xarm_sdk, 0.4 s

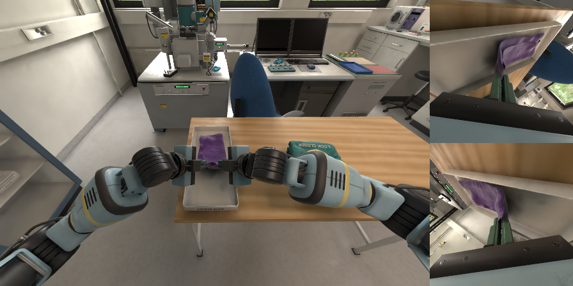R 520 -25 87, 55 48 -69, -77 -4 -64, 4. L 515 43 93, 55 -47 -69, 77 -3 64, 4. Base. Head 0 45. Camera 195 0 515, 71 0 -70, 0 -100 0
right.set_servo_cartesian([520.1, -25.4, 87.0, -137.0, 20.2, -69.4])
right.set_gripper_position(32)
left.set_servo_cartesian([515.3, 43.1, 92.8, 137.2, 19.9, 70.1])
left.set_gripper_position(30)
base.move(0.0, 0.0, 0.0)
head.move(0.1, 44.8)

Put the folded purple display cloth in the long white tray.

right.set_servo_cartesian([492.3, -24.9, 64.8, -136.1, 19.9, -69.2])
right.set_gripper_position(0)
left.set_servo_cartesian([487.0, 43.3, 69.4, 136.5, 19.6, 69.9])
left.set_gripper_position(39)
base.move(0.1, 0.1, 0.0)
